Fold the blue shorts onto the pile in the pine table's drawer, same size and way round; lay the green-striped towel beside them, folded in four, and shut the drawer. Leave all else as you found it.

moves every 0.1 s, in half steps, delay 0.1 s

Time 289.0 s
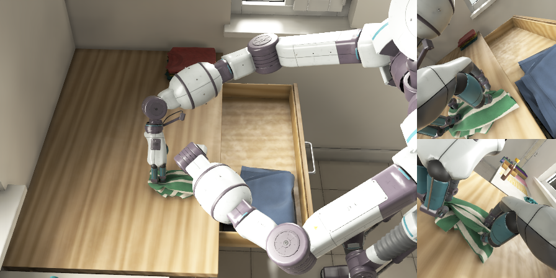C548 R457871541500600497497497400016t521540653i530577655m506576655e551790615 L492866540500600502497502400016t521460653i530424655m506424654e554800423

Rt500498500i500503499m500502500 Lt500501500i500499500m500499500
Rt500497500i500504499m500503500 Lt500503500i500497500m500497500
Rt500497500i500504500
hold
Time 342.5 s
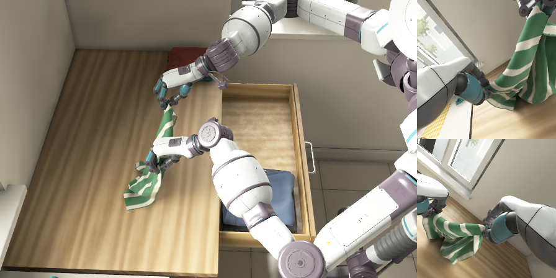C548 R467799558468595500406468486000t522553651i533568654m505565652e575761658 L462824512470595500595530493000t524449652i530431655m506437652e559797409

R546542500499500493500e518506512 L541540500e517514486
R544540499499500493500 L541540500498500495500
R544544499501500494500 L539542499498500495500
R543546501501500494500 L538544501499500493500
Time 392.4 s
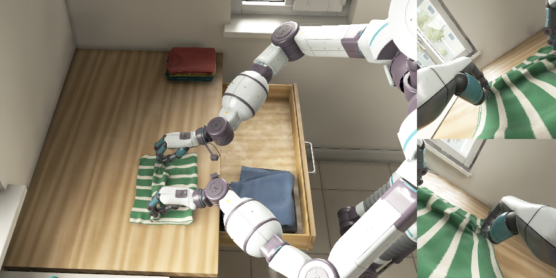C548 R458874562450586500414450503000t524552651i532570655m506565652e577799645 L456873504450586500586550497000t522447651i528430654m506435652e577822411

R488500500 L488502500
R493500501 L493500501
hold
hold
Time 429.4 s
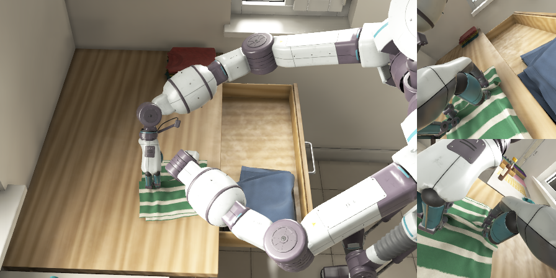C548 R453869532500600497496497400000t523554650i531572655m506566652e545783607 L485869536500600503496503400000t522449651i529428654m506431653e552797423

R500478504 L499480497t503473488
R501482503 L500482496i500521491
R501488503t502524489i498478491 L501486498
R500494500
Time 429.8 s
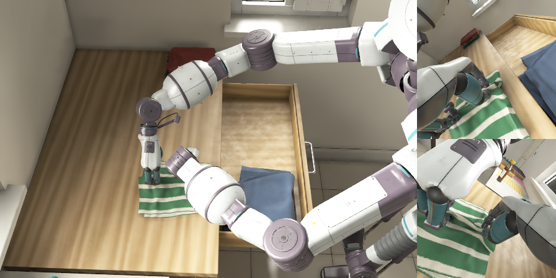C548 R453865533500600497496497400000t523555651i531572655m506565651e546781609 L485865536500600503496503400000t522449652i529429654m505432653e551794422

R499496502
Rt502524489
Rm500497499
L501500498
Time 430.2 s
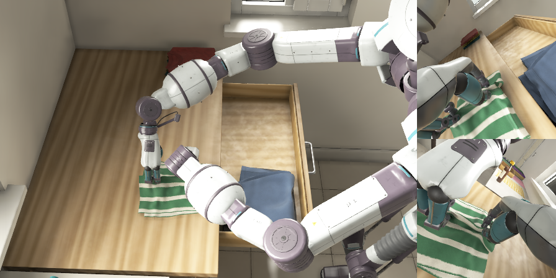C548 R453864533500600497496497400000t524555651i532572655m506564651e546781609 L485864536500600503496503400000t522449652i530429654m505432653e551794422

Rm500497499
Rt502525489
hold
R500502500t501520491i497480492m500498500
R500502500503500499500t499508496i497486495m500501501
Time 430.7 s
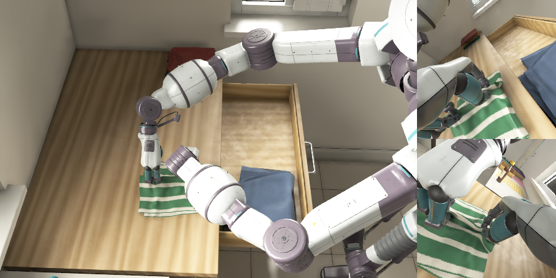C548 R453864533500600497496497400000t524556651i532573655m506564651e546781609 L485864535500600503496503400000t522449652i530429654m505432653e551794421

R500504500t498492501i498497499m500507503
R501504498t498488502i499501500m500509503
R501508498t499488502i499500499m500508502
R501506498i499502500m500503501
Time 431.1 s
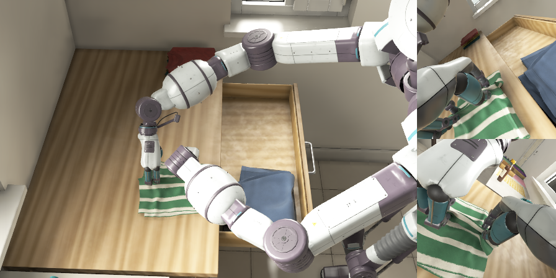C548 R453865533500600499496499400004t521547652i530572655m506571654e545781609 L485864535500600503496503400000t522449652i530429654m505432653e551794421

R500508500i500502500m500503500e497496496
R500508500i500503500m500502500
R500508500t500497500i500504500m500504500
R501510498m500502500
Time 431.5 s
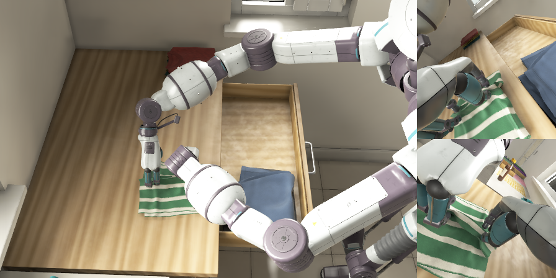C548 R453866533500600499496499400013t521542653i530574654m506575655e545780608 L485863535500600503496503400000t522449652i530429654m505432653e551794422

R501512498t500497500i500503500m500503500
R501512498
R501512498t500497500i500503500m500503500
R500512500
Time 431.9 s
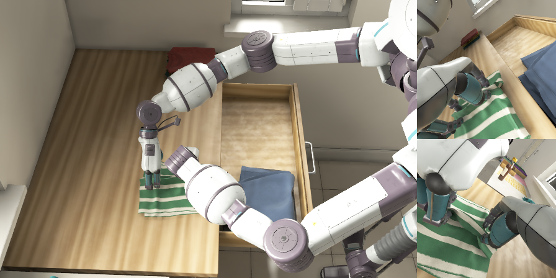C548 R453868532500600499496499400020t521538653i530578654m506578655e545782607 L485864535500600503496503400000t522449652i530429654m505432653e551794422

R500512500t500497500i500503500m500503500
R500514500t501494500i500505500m500506500
R501514498t501492500i500508500m500508500
R501516498t500490500i500509500m500509500
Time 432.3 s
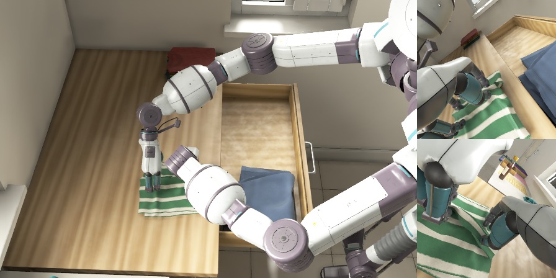C548 R453871532500600499496499400030t521533653i530583654m506583655e545783606 L485864535500600503496503400000t522449652i530429654m505432653e551794422

R502512501
hold
hold
R500500500t500502500m500499500
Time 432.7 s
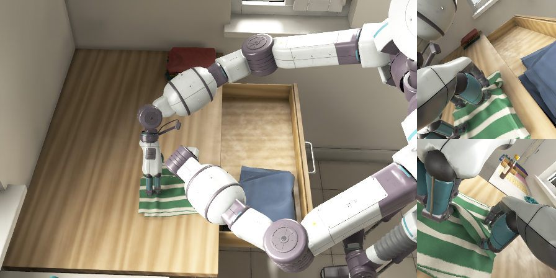C548 R453873532500600499496499400046t521525653i530591654m506591655e546785606 L485864535500600503496503400000t522449652i530429654m505432653e551794422

hold
Rt501508499i500497499m500498499
Rt501512498i500493499m500496499
Rt501513498i500492499m500496499
Rt501518496i500488498m500493499
